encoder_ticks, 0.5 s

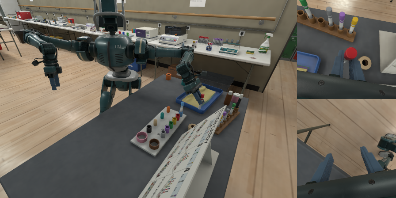R joints 127 57 -117 117 -79 80 -54, 427 -243 913, 18 0 -98, -92 -35 -17, 60. L joints 63 91 -63 106 52 -78 74, 432 597 878, 35 54 -76, 83 -56 -1, 12. Torso joints 256. Base. Camera 1140 371 1333, -83 -8 -55, -10 99 1
3493,2693,715,3381,1150,2954,1429,60,2769,3088,1334,3249,2641,1158,2890,12,256,0,0,2048

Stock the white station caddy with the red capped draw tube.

3493,2693,715,3381,1150,2954,1429,60,2777,2996,1355,3285,2601,1056,2951,10,256,0,0,2048
